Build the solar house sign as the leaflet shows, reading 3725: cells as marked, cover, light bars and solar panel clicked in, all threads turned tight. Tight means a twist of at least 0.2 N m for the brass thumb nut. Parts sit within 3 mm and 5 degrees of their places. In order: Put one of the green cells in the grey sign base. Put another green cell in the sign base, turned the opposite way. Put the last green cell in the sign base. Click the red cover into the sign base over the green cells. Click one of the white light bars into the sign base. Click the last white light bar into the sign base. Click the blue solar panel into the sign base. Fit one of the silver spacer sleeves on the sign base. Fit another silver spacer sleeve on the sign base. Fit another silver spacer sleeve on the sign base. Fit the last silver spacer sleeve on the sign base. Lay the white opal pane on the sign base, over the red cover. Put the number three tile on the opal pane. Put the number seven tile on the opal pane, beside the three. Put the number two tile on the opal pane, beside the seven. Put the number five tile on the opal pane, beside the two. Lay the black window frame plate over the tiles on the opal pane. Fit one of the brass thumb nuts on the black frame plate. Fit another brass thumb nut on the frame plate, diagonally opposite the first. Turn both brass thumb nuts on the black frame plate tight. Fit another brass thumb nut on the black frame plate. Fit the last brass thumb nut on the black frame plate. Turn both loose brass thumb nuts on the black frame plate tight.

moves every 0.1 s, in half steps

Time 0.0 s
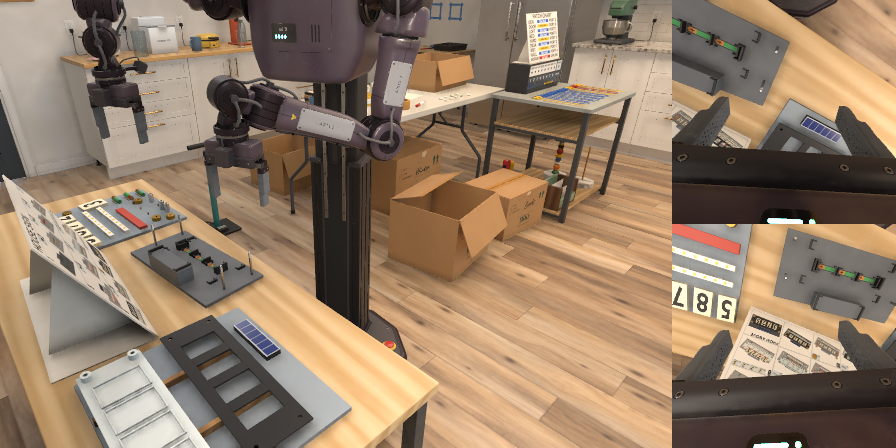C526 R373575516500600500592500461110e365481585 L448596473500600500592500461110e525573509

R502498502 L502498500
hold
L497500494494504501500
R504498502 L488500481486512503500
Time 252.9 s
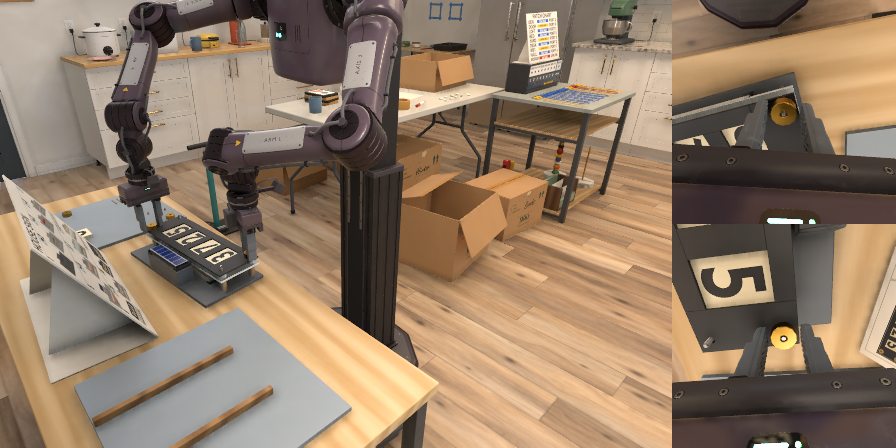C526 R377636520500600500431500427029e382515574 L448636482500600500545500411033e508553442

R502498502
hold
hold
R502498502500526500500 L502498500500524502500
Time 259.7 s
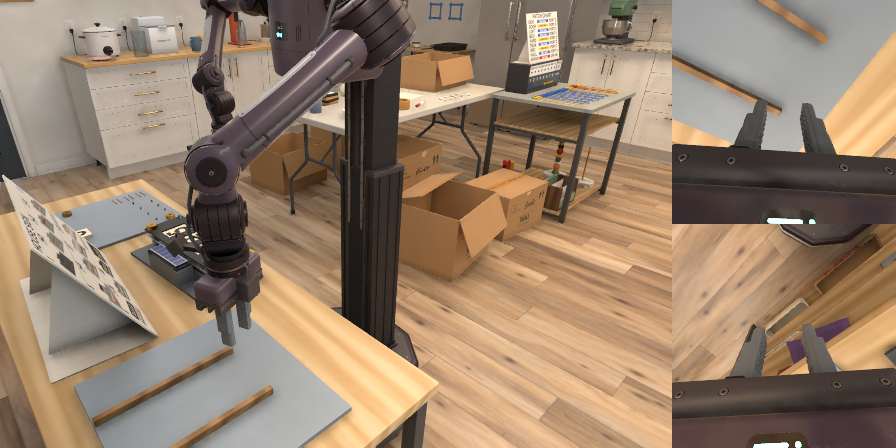C526 R415625590500600500509500400037e410502645 L458624396500600500539500592034e512508419

L505514466498488500500
L503508486498494502500
hold
L502498502500500500500
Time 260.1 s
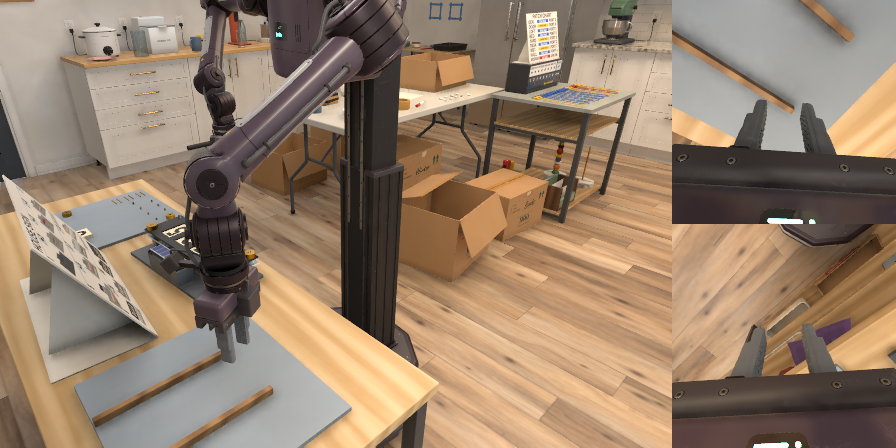C526 R415626591500600500509500400037e410502645 L458626392500600500533500594034e511510419

L502498500
hold
hold
hold
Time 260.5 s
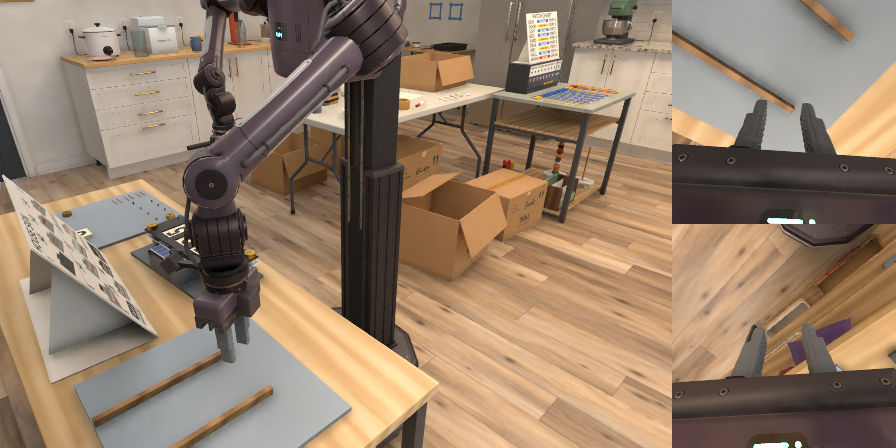C526 R415626591500600500509500400037e410502645 L458626391500600500533500594034e511510419

B500498503
B499494511
B497488523
B496482535
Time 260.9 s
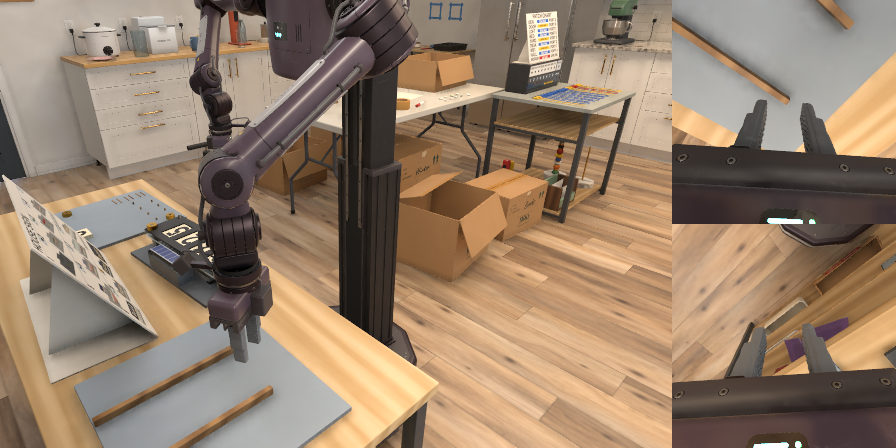C526 R411626590500600500514500401037e406502645 L465626392500600500528500596034e514510422

B495477545
B494472554
B494467563
B494464569
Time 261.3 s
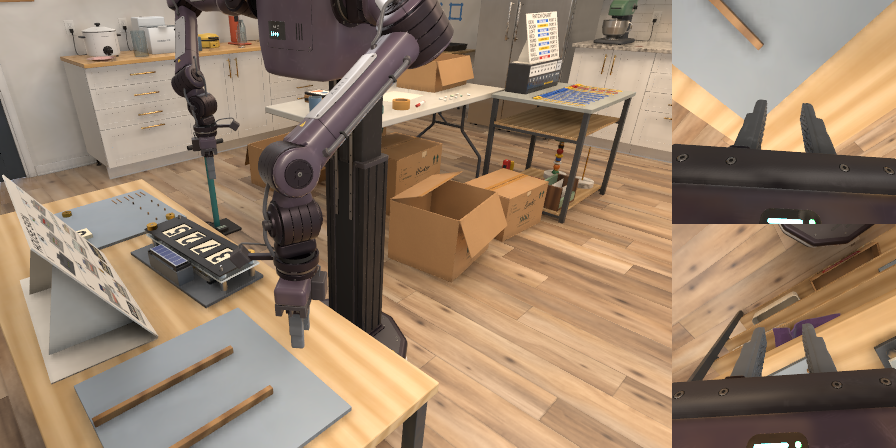C526 R400626586500600500531500405037e386502639 L487626401500600500511500599034e529510437

B493462573
B493461576
B493460577
B493461575
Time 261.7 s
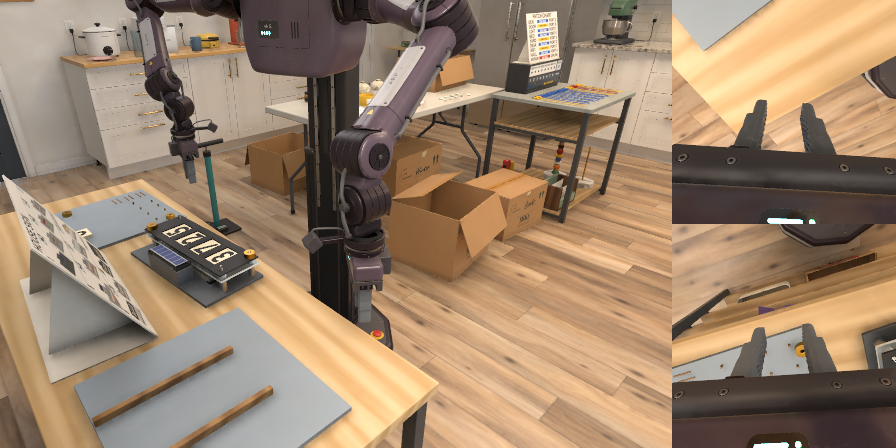C526 R386626577500600500552500415037e361502626 L513626417500600500488500599034e546510462

B493463572
B494466566
B494469559
B495474551
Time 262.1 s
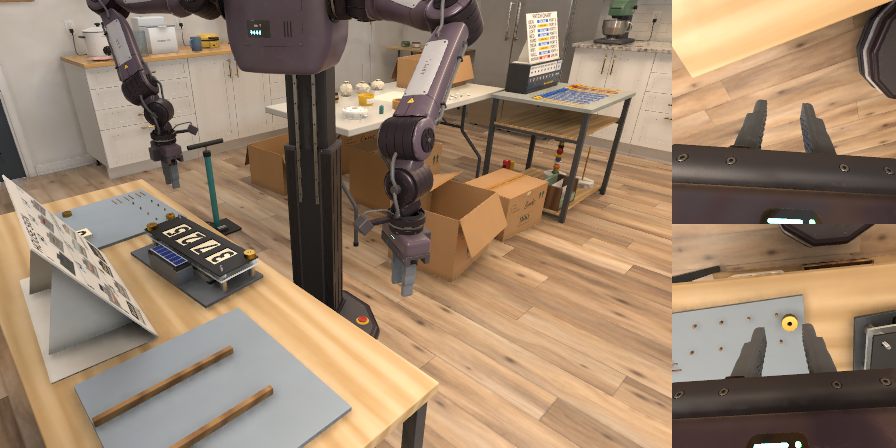C526 R376626567500600500568500427037e341502609 L532626435500600500469500595034e556510487

B496479541
B497485530
B498491518
hold
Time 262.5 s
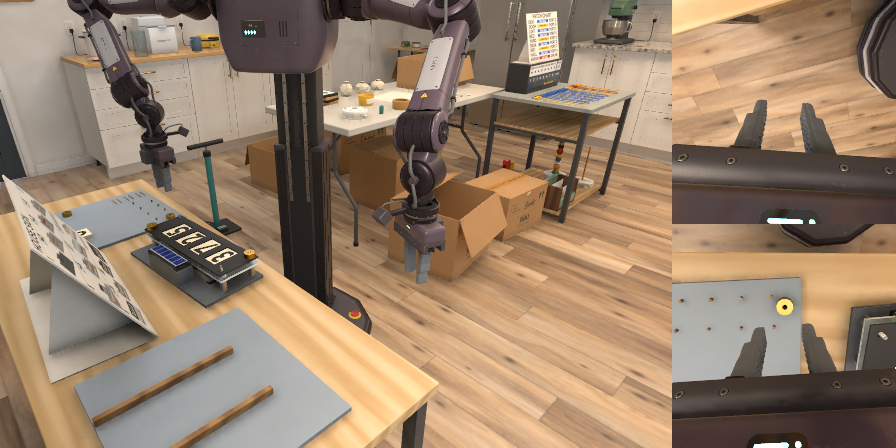C526 R372626562500600500574500432037e333502600 L539626444500600500461500592034e559510499

hold
R502502502 B500500500
R502516502
R500532502
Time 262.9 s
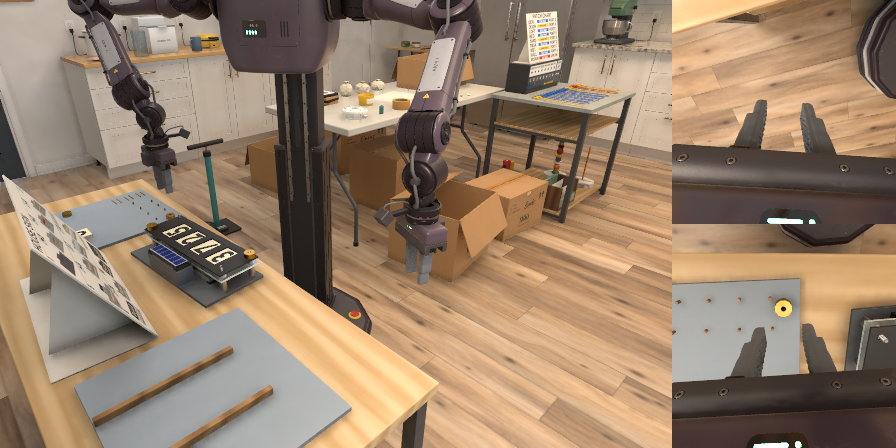C526 R373628562500600500574500432037e333503599 L539626443500600500461500592034e559510499

R500546502
R502554502
R504546502
R502530502
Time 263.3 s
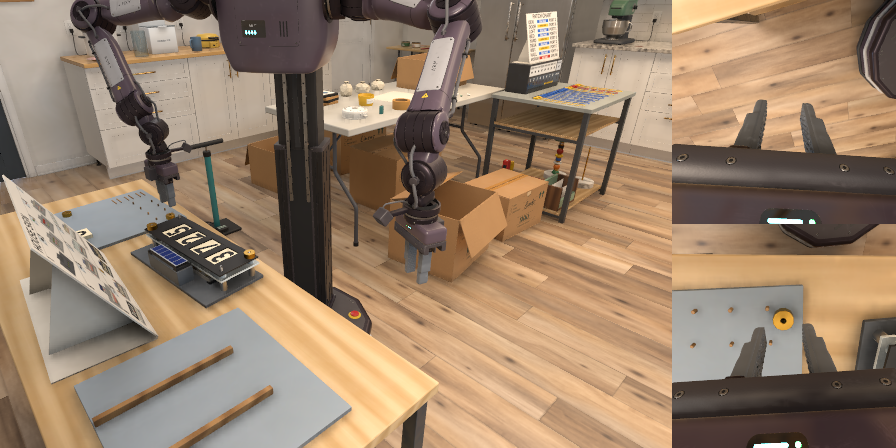C526 R373639562500600500574500432037e333512597 L539626443500600500461500592034e559510499

R500514502
hold
hold
R502518502500502500500
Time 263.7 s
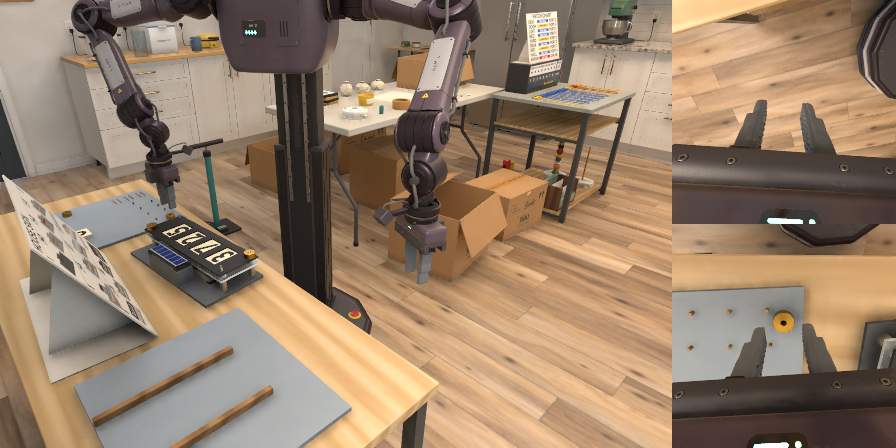C526 R373640562500600500574500432037e334514597 L539626443500600500461500592034e559510499

R500538502
R500542502
R500536500
R500520502
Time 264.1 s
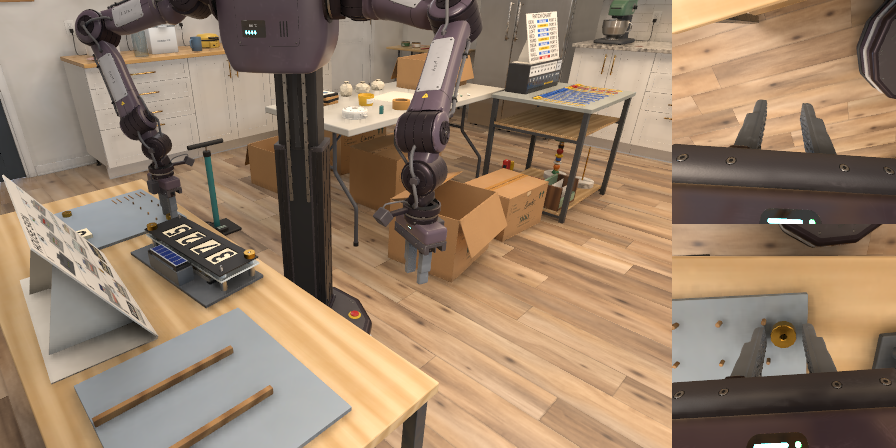C526 R373649562500600500573500432037e335520596 L539626443500600500461500592034e559510499

hold
R500498502
R500500500500500500463
R500500500
hold
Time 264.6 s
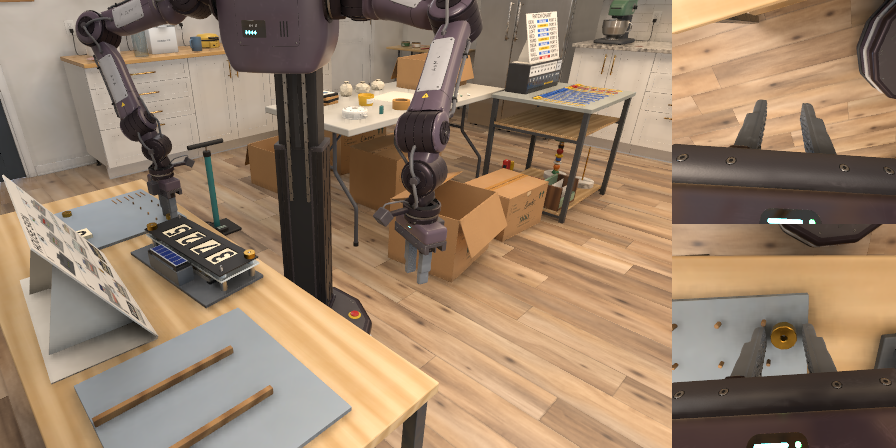C526 R373649562500600500573500432037e335521596 L539626443500600500461500592034e559510499

hold
hold
hold
hold
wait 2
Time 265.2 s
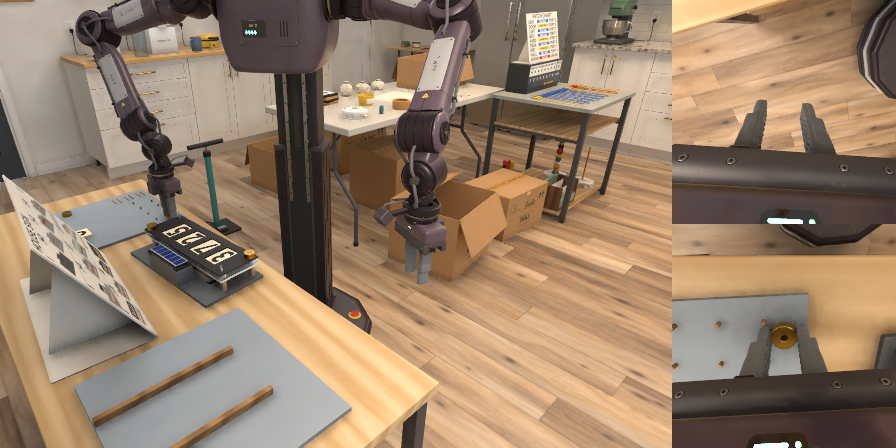C526 R373649562500600500573500432026e335521596 L539626443500600500461500592034e559510499

hold
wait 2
R502476502
R504450496500496500500
R519428472500484500500
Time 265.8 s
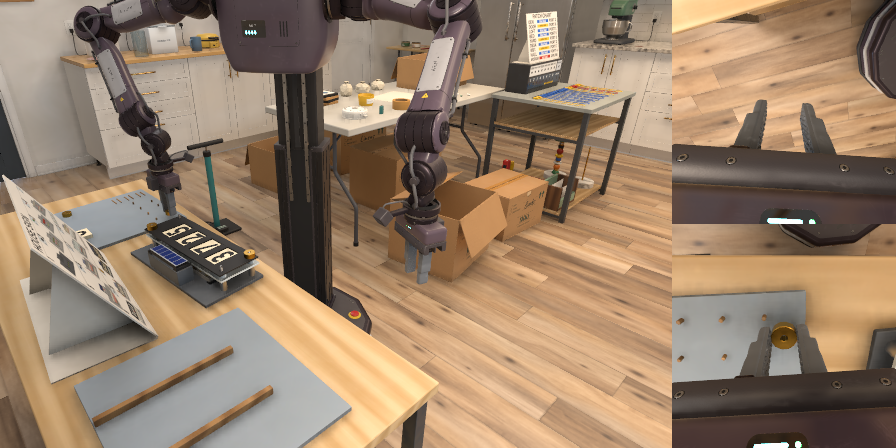C526 R373644562500600500574500433025e334517596 L539626443500600500461500592034e559510499

R537418445500468500500
R553426420500436500500
R565440401500410500500
R572454392500410500500e521580416
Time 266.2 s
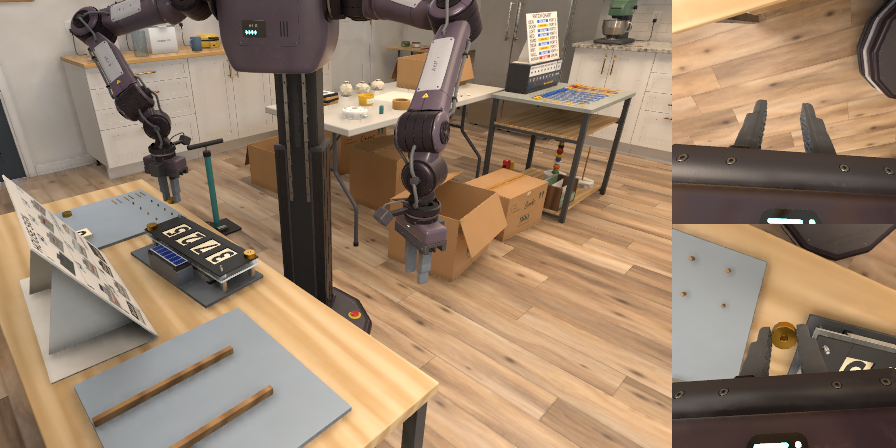C526 R384628545500600500596499472025e335521590 L539626443500600500461500592034e559510499

R574464388500420502500e535584393
R574472386500436502500e547572376
R576476386500452500500e552540362
R578480386500466500500e557506350
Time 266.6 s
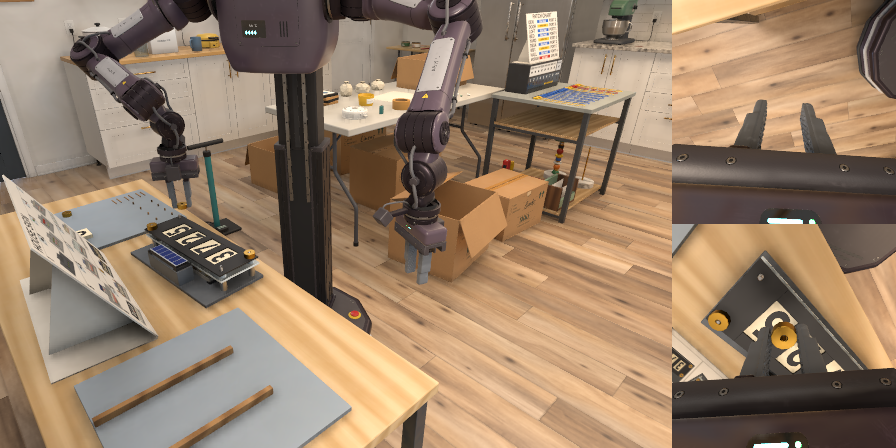C526 R400622520500600500598500521025e343535564 L539626443500600500461500592034e559510499

R576486386500476500500e563480353
R574490386500486500500e572462362
R574490386498494500500e583450373
R572494388498502500500e594460392
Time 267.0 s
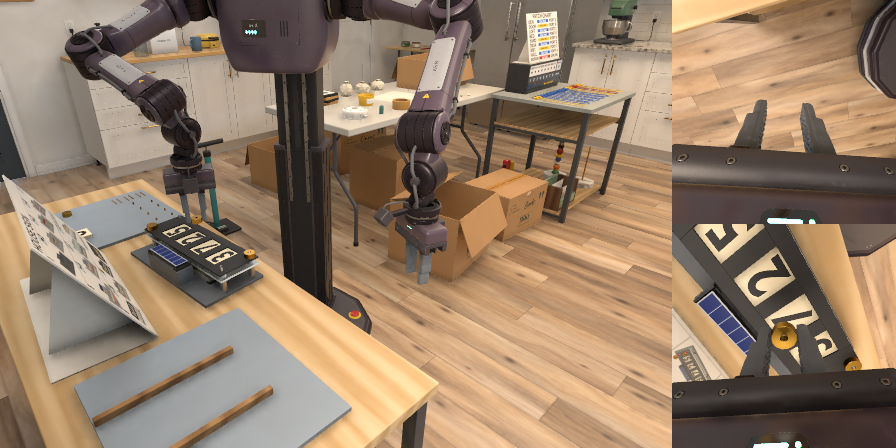C526 R417620494500600500594500533025e359528534 L539626443500600500461500592034e559510499

R572498390498506500500e604484417
R565502403498502500500e602498441
R553506420498496500500
R535512445498494498500
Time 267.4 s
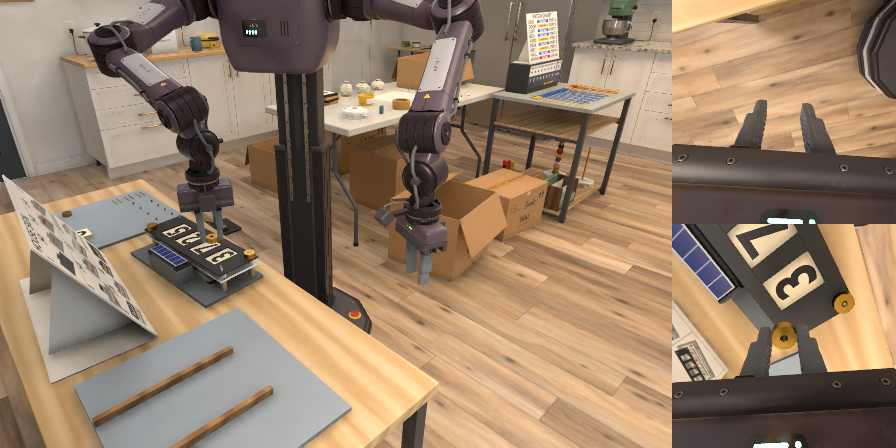C526 R431621472499600500595500532025e380525519 L539626443500600500461500592034e559510499

R521512468498496498500
R509508487498498500500
hold
hold
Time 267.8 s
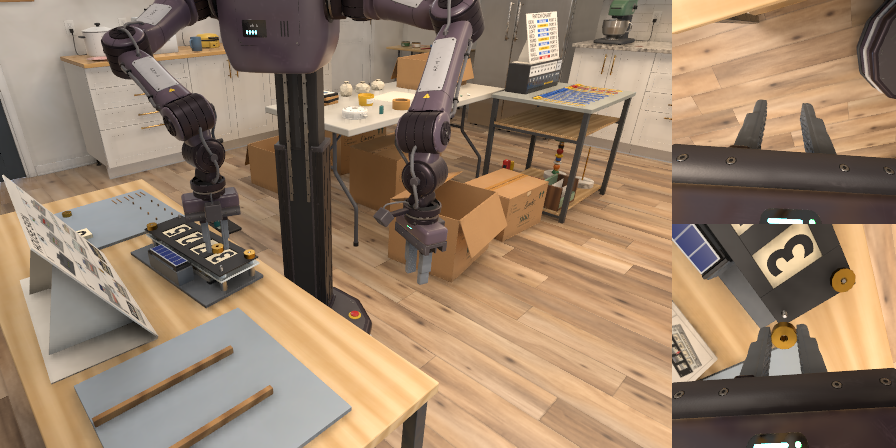C526 R434623467500600500594500534025e387526517 L539626443500600500461500592034e559510499

R498498504
hold
hold
R500518504
R500538504
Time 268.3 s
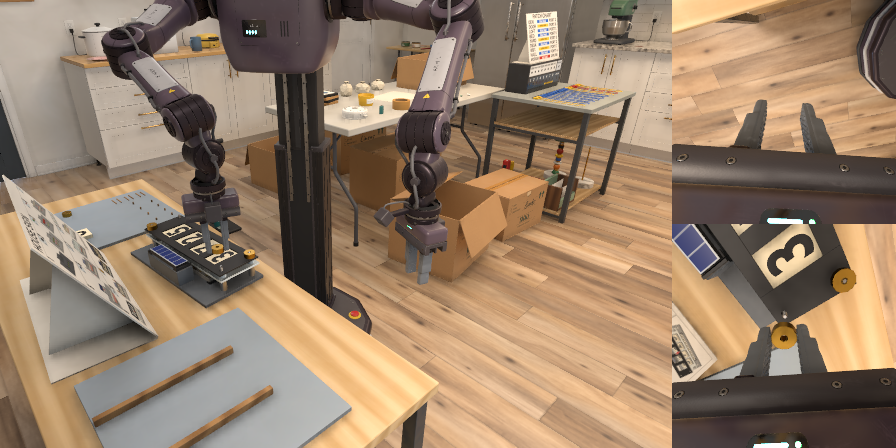C526 R434624467500600500594500534025e387527518 L539626443500600500461500592034e559510499

R499544506
R500540504
R500532504
R498524504
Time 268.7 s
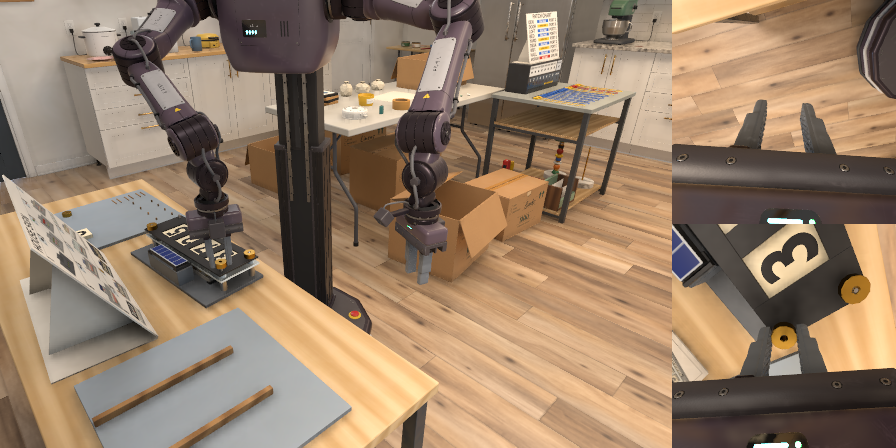C526 R434633468500600500594500534025e391531519 L539626443500600500461500592034e559510499

R500514502
hold
hold
hold
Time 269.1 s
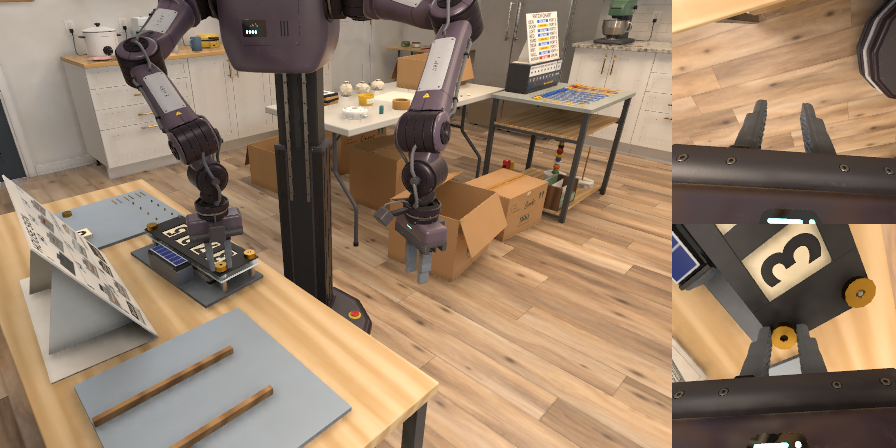C526 R434635468500600500594500534025e392532519 L539626443500600500461500592034e559510499

R500502502500498500510
R500502502500498500509
hold
hold
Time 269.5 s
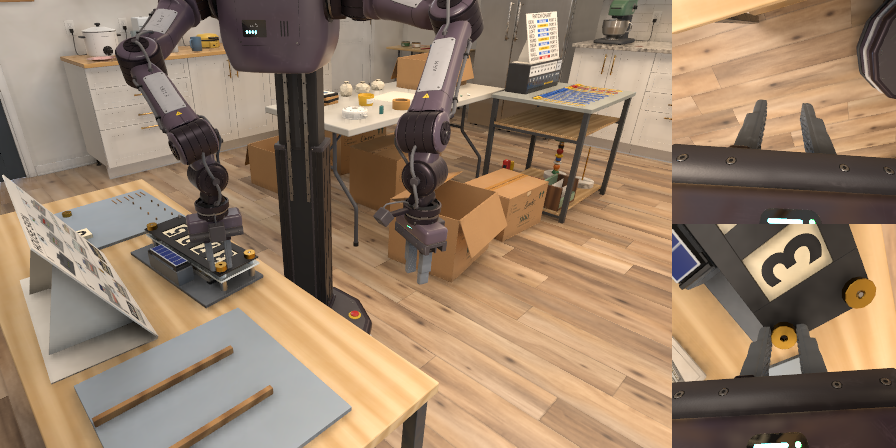C526 R434635468500600500594500535025e392532519 L539626443500600500461500592034e559510499

hold
hold
hold
hold
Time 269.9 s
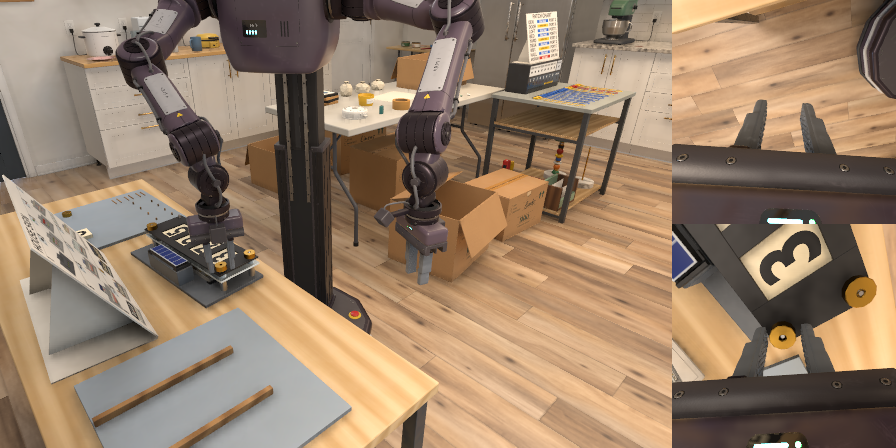C526 R434635467500600500594500535034e392532519 L539626443500600500461500592034e559510499

hold
R498498502
hold
hold
hold
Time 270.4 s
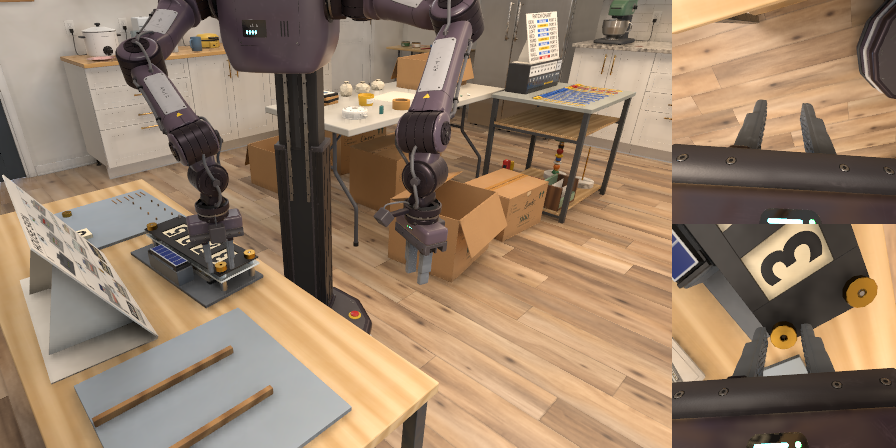C526 R434635467500600500594500535034e392532519 L539626443500600500461500592034e559510499

hold
hold
R498498504
hold
R498498504
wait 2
R498476504
R493454507
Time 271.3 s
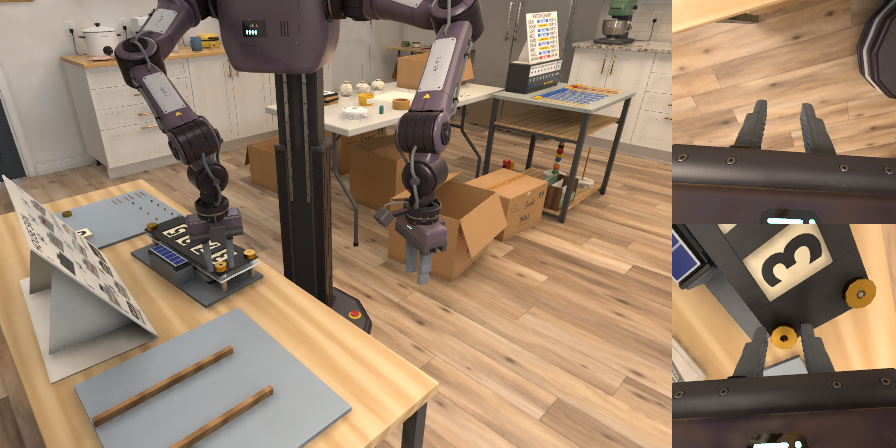C526 R434633468500600500594500535034e391531519 L539626443500600500461500592034e559510499

R464450527500498498500e439474505
R427460552500496498500
R402474570500492500500
R389486579500490500500
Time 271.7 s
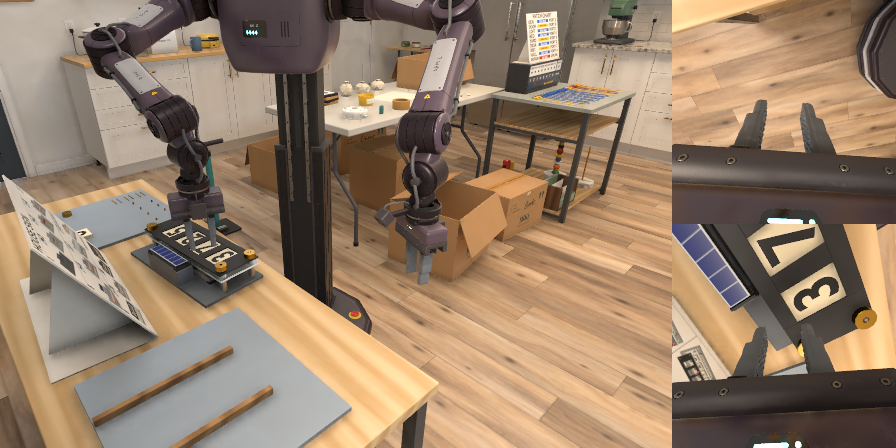C526 R421625477500600500592500538034e371526524 L539626443500600500461500592034e559510499

R386494582500490500500
R386496582502490500500e405476574
R389496581502490500500e415468579
R387498580500490500500
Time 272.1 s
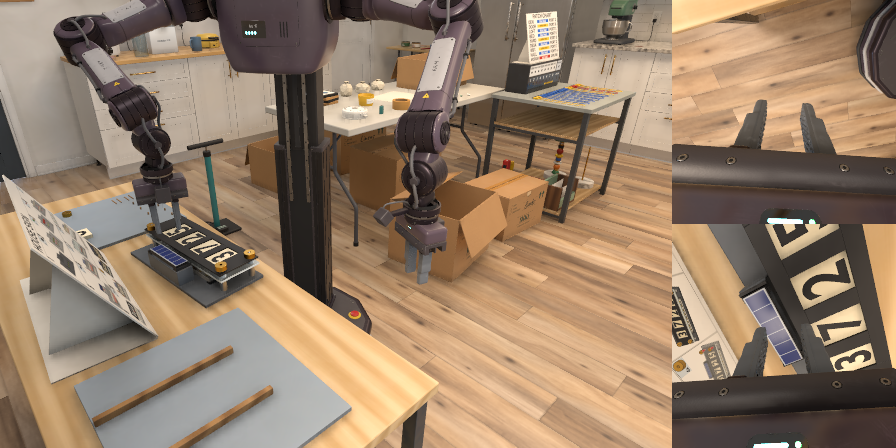C526 R396624495500600500589500545034e349521542 L539626443500600500461500592034e560510499

R385500580500488500500
R384502582502488500500
R387502580500490500500
R387504580500490500500
